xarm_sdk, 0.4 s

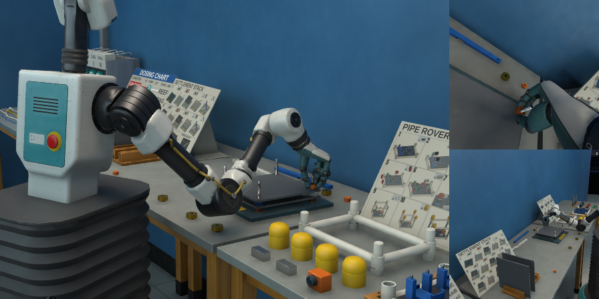R 587 -412 71, 0 0 -100, 83 -56 0, 13, tips 16 31 124, 25 59 126, 6 59 125, -10 43 56, -22 42 51. Base. Camera -1206 -1202 615, 83 51 -22, 52 -85 0
arm.set_servo_cartesian([586.5, -411.8, 70.7, -180.0, 0.1, 55.7])
arm.set_gripper_position(118)
arm.move_thumb(16.5, 31.0, 124.3)
arm.move_index(24.6, 59.2, 126.1)
arm.move_middle(5.7, 59.4, 125.4)
arm.move_ring(-10.4, 42.6, 55.8)
arm.move_little(-22.0, 41.6, 50.8)
base.move(0.0, 0.0, 0.0)

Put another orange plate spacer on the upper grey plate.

arm.set_servo_cartesian([587.0, -412.0, 67.4, -180.1, 0.0, 55.6])
arm.set_gripper_position(234)
arm.move_thumb(15.9, 22.3, 124.4)
arm.move_index(24.4, 68.2, 125.8)
arm.move_middle(5.8, 67.7, 125.2)
arm.move_ring(-10.5, 42.7, 57.1)
arm.move_little(-21.7, 41.1, 52.7)
base.move(0.0, -0.1, 0.0)
